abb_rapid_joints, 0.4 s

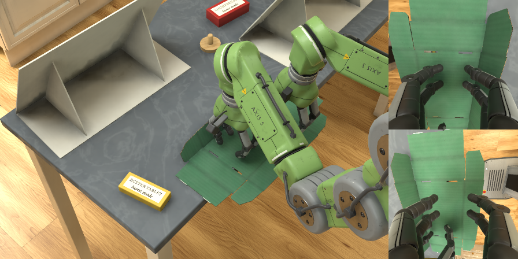R joints -23 -30 60 80 130 130 -23, 417 -66 58, 14 0 -99, -99 3 -14, 56, tips 19 -36 146, 18 36 147, -18 36 147, -18 -37 146. L joints -21 12 9 90 59 -145 -102, 477 47 24, -1 0 -100, 100 -2 -1, 39, tips 18 28 147, 18 -27 146, -18 -27 147, -18 27 147. Torso joints 791. Base. Camera 32 656 1008, 43 -46 -78, -75 -66 -3
T_ROB_R: MoveAbsJ [-23.5,-29.8,60.0,80.3,129.7,130.0,-22.9], vmax, fine, tool0;
T_ROB_R: g_MoveTo 55.8;
T_ROB_R: Set_thumb [18.8,-36.1,146.3];
T_ROB_R: Set_index [18.4,35.7,146.8];
T_ROB_R: Set_middle [-18.4,35.8,146.8];
T_ROB_R: Set_ring [-18.4,-36.6,146.5];
T_ROB_L: MoveAbsJ [-20.5,11.9,9.0,90.4,58.5,-145.4,-102.5], vmax, fine, tool0;
T_ROB_L: g_MoveTo 39.4;
T_ROB_L: Set_thumb [18.2,28.3,146.7];
T_ROB_L: Set_index [18.4,-27.1,146.5];
T_ROB_L: Set_middle [-18.4,-27.5,146.7];
T_ROB_L: Set_ring [-18.4,27.3,146.7];
Set_torso [790.8];
Set_base [0.0,0.0,0.0];

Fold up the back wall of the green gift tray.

T_ROB_R: MoveAbsJ [-32.7,-43.5,51.5,97.1,134.7,108.8,-1.9], vmax, fine, tool0;
T_ROB_R: g_MoveTo 56.7;
T_ROB_R: Set_thumb [18.7,-36.7,147.0];
T_ROB_R: Set_index [18.4,35.8,146.8];
T_ROB_R: Set_ring [-18.4,-37.0,146.4];
T_ROB_L: MoveAbsJ [-20.3,14.2,6.0,88.2,53.2,-138.9,-107.8], vmax, fine, tool0;
T_ROB_L: g_MoveTo 40.2;
T_ROB_L: Set_index [18.4,-27.8,146.6];
T_ROB_L: Set_middle [-18.4,-28.0,146.5];
T_ROB_L: Set_ring [-18.4,28.2,146.0];
Set_base [0.1,0.1,0.0];
